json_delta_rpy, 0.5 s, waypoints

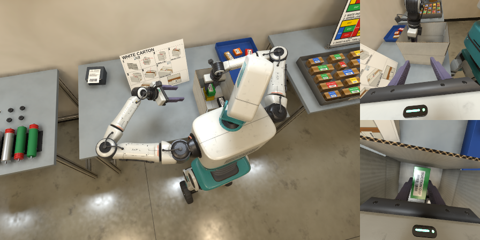R 456 -152 97, 17 -4 -98, -19 -98 1, 48. L 401 102 257, 5 -82 -58, -100 -6 0, 70. Base. Camera -183 350 1264, 39 -17 -91, -39 -92 1

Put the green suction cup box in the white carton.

{"right": {"position": {"x": 0.1, "y": 0.7, "z": -16.9}, "rotation": {"roll": 0.1, "pitch": -0.1, "yaw": 0.0}, "grip": 0.50}, "left": {"position": {"x": -0.1, "y": 0.1, "z": 0.0}}, "base": {"forward": -0.2, "left": 0.0, "turn_left": 0.0}}
